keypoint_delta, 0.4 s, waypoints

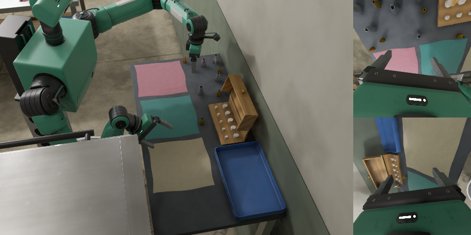R -70 1133 891, 71 69 12, -65 71 -25, 110. L 84 1085 1297, 0 100 0, -17 0 -99, 110. Base. Camera 2126, 0 75 66, 100 0 0

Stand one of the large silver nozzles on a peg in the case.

R500500500 L490510499521501505515498494 B500500500
